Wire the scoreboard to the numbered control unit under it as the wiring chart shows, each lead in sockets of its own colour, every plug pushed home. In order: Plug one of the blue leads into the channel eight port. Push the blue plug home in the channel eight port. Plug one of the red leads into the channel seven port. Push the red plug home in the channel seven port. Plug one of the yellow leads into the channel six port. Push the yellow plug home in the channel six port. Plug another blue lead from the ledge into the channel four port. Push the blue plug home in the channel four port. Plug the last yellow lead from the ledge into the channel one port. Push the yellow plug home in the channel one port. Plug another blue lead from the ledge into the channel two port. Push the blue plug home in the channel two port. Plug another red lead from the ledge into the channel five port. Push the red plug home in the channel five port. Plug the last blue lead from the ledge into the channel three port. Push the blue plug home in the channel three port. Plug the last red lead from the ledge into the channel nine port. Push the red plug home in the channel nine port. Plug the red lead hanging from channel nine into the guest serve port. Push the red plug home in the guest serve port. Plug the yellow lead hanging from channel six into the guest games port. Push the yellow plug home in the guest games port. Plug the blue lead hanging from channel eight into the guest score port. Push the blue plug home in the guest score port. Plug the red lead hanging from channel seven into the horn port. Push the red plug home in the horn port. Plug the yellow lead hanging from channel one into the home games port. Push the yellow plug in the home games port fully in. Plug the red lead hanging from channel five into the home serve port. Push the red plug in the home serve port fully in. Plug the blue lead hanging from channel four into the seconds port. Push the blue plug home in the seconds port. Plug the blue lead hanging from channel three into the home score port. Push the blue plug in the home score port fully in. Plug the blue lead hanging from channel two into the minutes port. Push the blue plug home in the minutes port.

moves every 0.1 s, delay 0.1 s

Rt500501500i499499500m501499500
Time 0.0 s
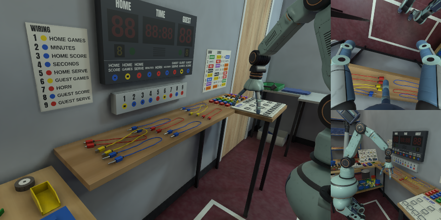C519 R616573486499600500417499444142t500418647i571541647m429541647e627457419

Ri496498501m504498501
Rt500519506i484491505m516491505
Rt500523507i484491505m516491505
Rt500523506i484491504m516491504
Rt500527502i484491502m516491502
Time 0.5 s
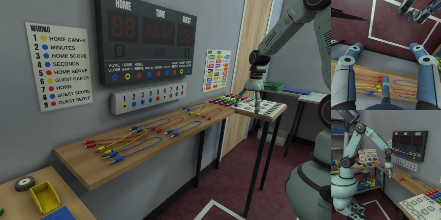C519 R616573486500600500417499444113t500437653i557533651m443533651e627457419

Rt500530498i484491501m516491501
Rt500530495i484491500m516491500
Rt500529492i486492499m514492499
Rt500527488i489494498m511494498
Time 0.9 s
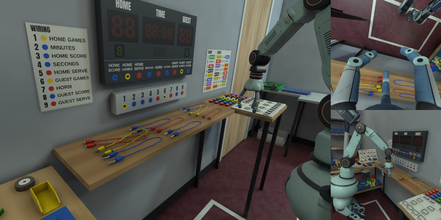C519 R616573486500600500417499444061t500473651i538522652m462522652e627457419

Rt500526486i492495498m508495498
Rt500524484i494496498m506496498
Rt500521481i495497497m505497497
Rt500518482i496498497m504498497
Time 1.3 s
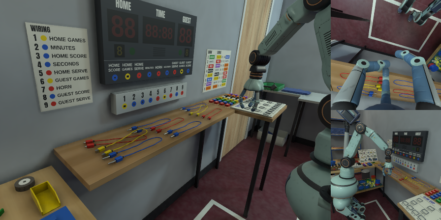C519 R616573486500600500417499444031t500506633i528516650m472516650e627457419

Rt500515483i496498497m504498497 B504502504
Rt500512481 B514508516
Rt500508489 B528517531
Rt500503493 B539524543
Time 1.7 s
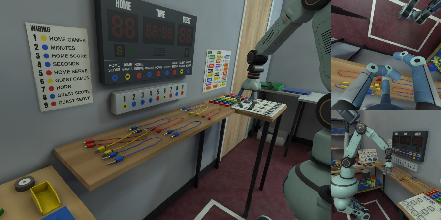C519 R610573487499600500419499442037t500526610i523514647m477514647e624457420

Rt500500496 B545528549
Rt500500497 B546529551
Rt500500496 B543527548
Rt500500496 B535522539
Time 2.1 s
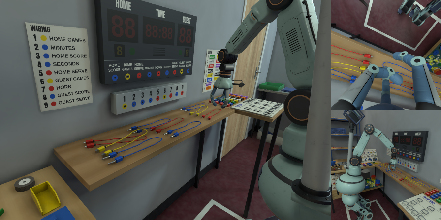C519 R573573491500600500428499430038t500527604i523513647m477513647e600457426

Rt500500496 B523514525
Rt500500497 B509505511
hold
hold
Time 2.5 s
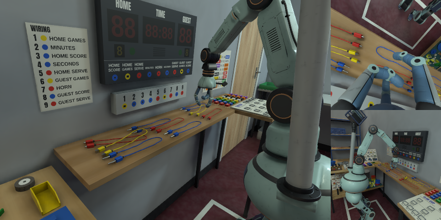C519 R557574490500600500433500426038t500527599i523514647m477513647e584457428

Rt500500501
hold
Rt500501502
hold
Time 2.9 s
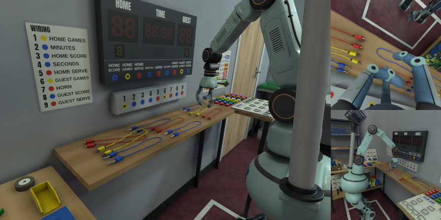C519 R558573490500600500433499426038t500527600i523514647m477513647e585457428

Rt500501502
hold
hold
R500502500
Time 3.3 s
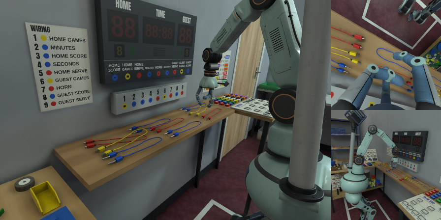C519 R558573490500600500433499426039t500529602i523514647m477513647e585457428

R501508499e500508500
R501516499e500517498
R501522499e500524499
R500524500500500500500e499524501
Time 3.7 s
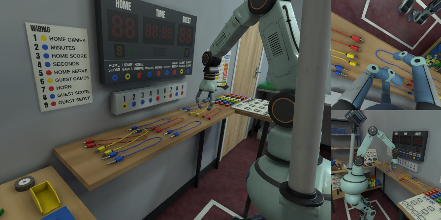C519 R558579490500600499433499426039t500529602i523514647m477513647e585461428

R499523501e499523501
R499522501e500521500
R500519500e500520499
R500519500e500520499
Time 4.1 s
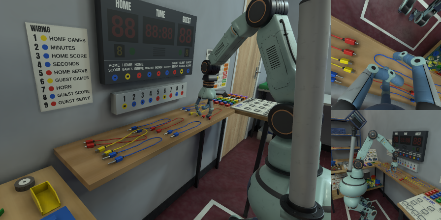C519 R558589490500600499433499426039t500529602i523514647m477513647e585471428

R500521500e500521499
R499522500e499521500
R499520500e499520500
R500516500e500518498
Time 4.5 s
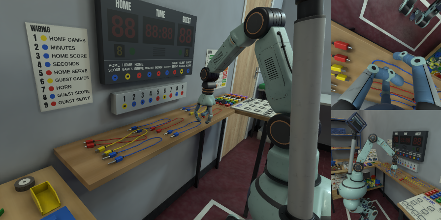C519 R558598490500600499433499426039t500529602i523514647m477513647e584480428

R500510500e501515496
hold
hold
R500501501500500500500
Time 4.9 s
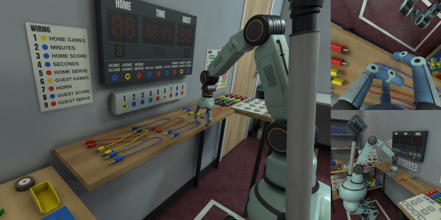C519 R558601490500600499433499426039t500529602i523514647m477513646e585486427

hold
hold
R496498496499500501500
R491495492496500503500
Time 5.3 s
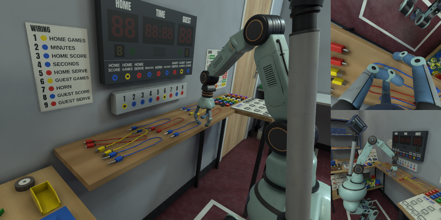C519 R558601490499600499433499426039t500529602i523514647m477513646e585485427

R484492486493500505500
R477489481491501506500
R470487474488501509500
R464486469486500511500
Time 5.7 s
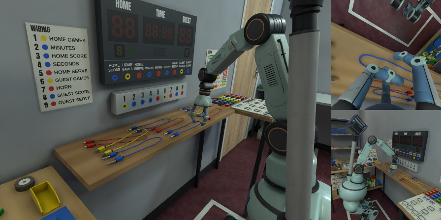C519 R549597483492599489433486427039t500529602i523514647m477513646e585485426

R461488467485499513500
R459491465484499514500
R461496466485500514500
R465500470486500513500
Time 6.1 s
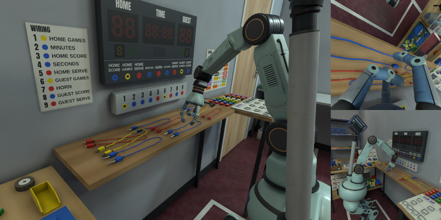C519 R532592468474591469438459433039t500529602i523514647m477513646e583485425

R472504476488499512500
R480507483492499509500
R488508490495500505500
R494508495497500503500
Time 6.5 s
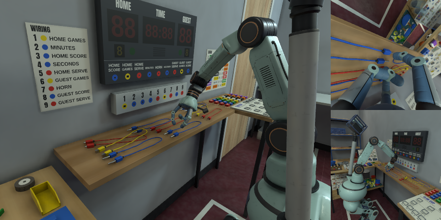C519 R520593459462581456446442439039t500529602i523514647m477513646e580488428

hold
hold
R500500499
hold
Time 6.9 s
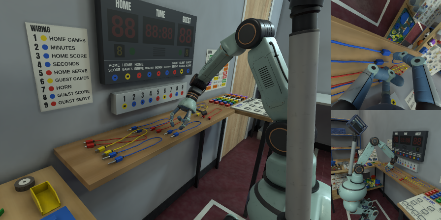C519 R520595458460580455447440440039t500529602i523514647m477513646e579489430

hold
hold
R500506498500501500500
R499511495500502500500
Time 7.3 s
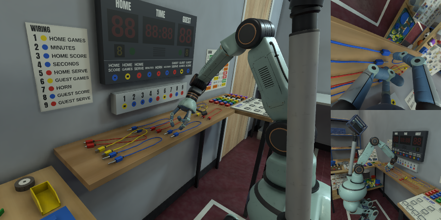C519 R519595458460580455447440440039t500529602i523514647m477513646e579489430

R498515494
R498517496500501500500
R499514498500501500500
R500509499
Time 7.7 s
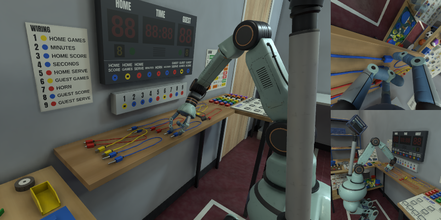C519 R519602456459580456446440441039t500529602i523514647m477514646e577490431

R500504499
hold
Rm500499500
hold
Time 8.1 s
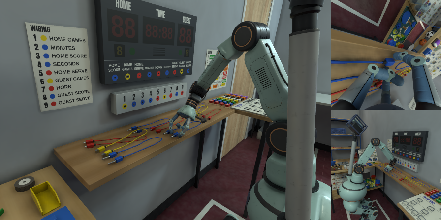C519 R519603456459580456446440441039t500529602i523514647m477514646e576491432

hold
Ri492495500m507496501
Ri491495499m509495499
Ri491494498m510495498
Ri490494497m511493496
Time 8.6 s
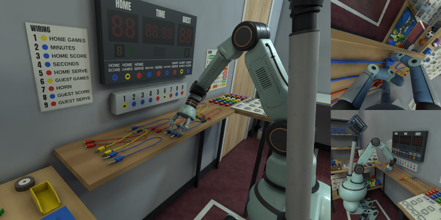C519 R519603456459580456446440441030t500529602i517510646m483511647e576491432

Ri490493497m511492496
Ri490493496m510492495
Ri490492495m511492494
R500502501i490493495m511492494
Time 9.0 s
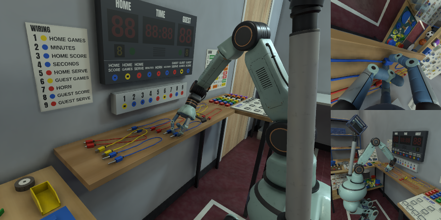C519 R519603456459580456446440442023t500529602i514508646m487507646e577491432

hold
Rm510494495
Ri489494495m510495495
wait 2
R500498501
R498491501500501500500
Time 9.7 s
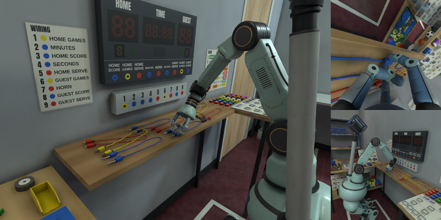C519 R519603456459580456446440442022t500529602i514507646m488505645e577491432

R491481501499504501500
R484473502498507502500t500499498
R476463505497510504500i490499496m510499496
R471456507496512505500
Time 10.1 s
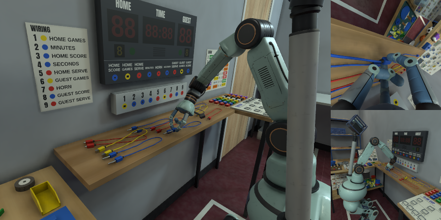C519 R515595457455579457443438446021t500528602i514503646m488502645e578488429

R469451507496513505500
R470447507496513505500t500500501
R477442507496512506500t500501502
R484439506497511506500
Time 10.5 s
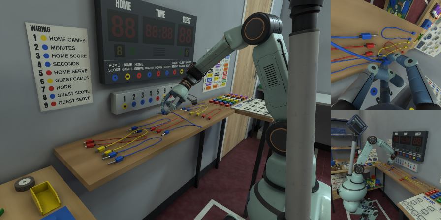C519 R501574460443573463439432460020t500528601i514503646m488502645e582485423

R491437504498511505500
R496435502498510505500
R499433502498509505500
R500434503498509504500
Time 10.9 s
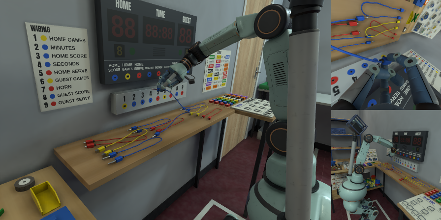C519 R496546463432567471439426473021t500529602i514503646m488502645e588480413

R500433503498509504500
R500435502498508504500
R500435502499507504500
R500439502499507504500
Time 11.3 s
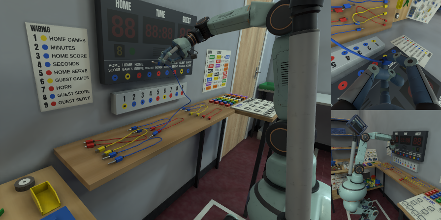C519 R496517464425562478440422483021t500529602i514503646m488502645e594478407

R500447502499506503500
R500453501499505503500
R500461501500504503500
R500466501500504502500
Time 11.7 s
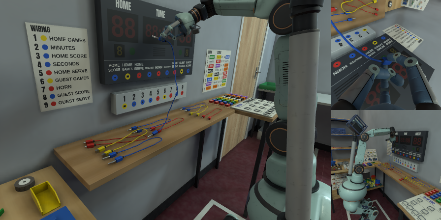C519 R496493465421559485442419489021t500529602i514503646m488502645e594478406

R500469501500503502500
R500470501500503502500
R502473500499504501500
R505475498500504500500
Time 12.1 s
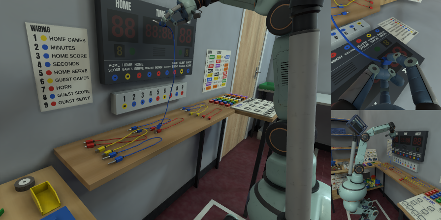C519 R496479465419557489444418492021t500529602i514503646m488502645e593478407

R509480495500504499500
R513484493500504497500
R518488492500505495500
R522492493501505494500
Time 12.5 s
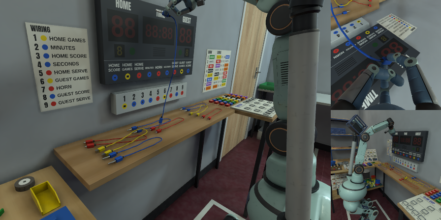C519 R500470463419559494442419496021t500529602i514503646m488502645e593478407

R526493493501505493500
R528494495500506493500
R530496498500506493500
R532497501500505493500
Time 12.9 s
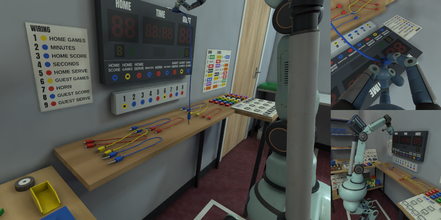C519 R511467461425566500434425500021t500529602i514503646m488502645e596477402

R534498504500505492500
R537498506500506492500
R539499508499506492500
R540501511499505492500
